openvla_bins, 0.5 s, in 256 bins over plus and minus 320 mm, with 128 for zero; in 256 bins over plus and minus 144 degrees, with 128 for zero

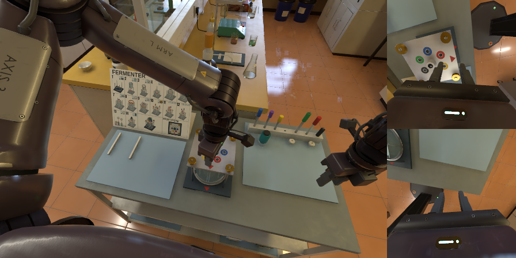R 377 145 497, 0 63 78, 100 -5 4, 34. L 60 91 582, 1 63 78, -51 67 -54, 41. Base. Camera 750, 0 -63 -78

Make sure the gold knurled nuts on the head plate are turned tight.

128 128 128 128 128 128 80 115 126 130 128 106 101 101 128 128 128
